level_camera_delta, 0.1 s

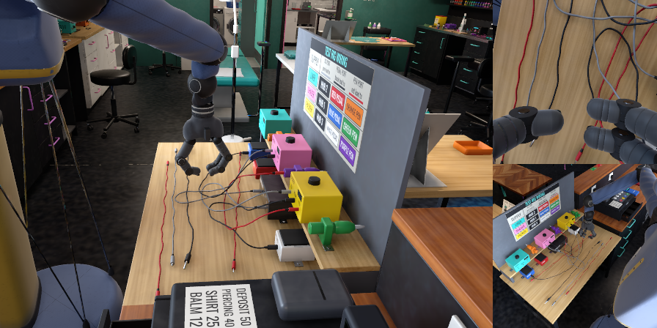R -99 514 1012, 2 100 0, 93 -2 35, 20, tips 0 -22 158, 15 21 160, -15 20 160. Base. Camera 1501, 2 43 90, 100 -5 0

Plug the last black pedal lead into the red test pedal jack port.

R491502445501516501501t500499500i500500500m500500500 B500500500
